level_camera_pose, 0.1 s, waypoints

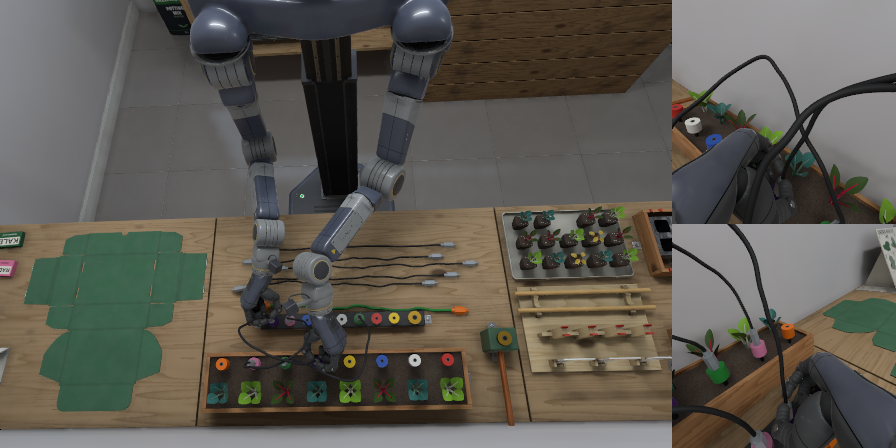R -226 1070 157, 38 71 -59, -84 0 -54, 0, tips 17 36 106, 18 58 108, 7 44 74, -10 40 66, -21 39 59. L -105 1006 49, -43 71 -56, -79 0 61, 0, tips 17 -35 107, 18 -58 108, 7 -43 74, -9 -40 66, -21 -39 59. Base. Camera 1143, -5 93 37, 100 5 0
R443767289538571441416500446000t500500500i500500500m500500500r500500500l500500500 L474752262457571444421500561000t500500500i500500500m500500500r500500500l500500500 B500500500

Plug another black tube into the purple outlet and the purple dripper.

R443769290538571440416499446000t500501499i500497499m500500499 L474753262457570443421500561001t500499500i500503499m500500499l500500499 B499500499
